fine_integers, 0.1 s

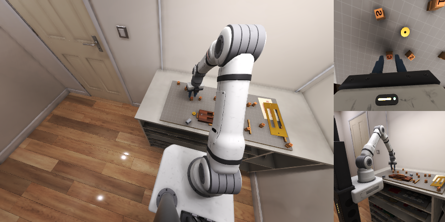R 581 124 917, 0 0 -100, 40 -92 0, 32. Base. Camera -9 168 1574, 52 14 -84, 26 -97 0
58143,12397,91710,-30735,-6417,-9,3183,0,0,0

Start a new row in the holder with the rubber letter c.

58071,12367,91581,-30738,-6405,-18,3183,0,-1,0
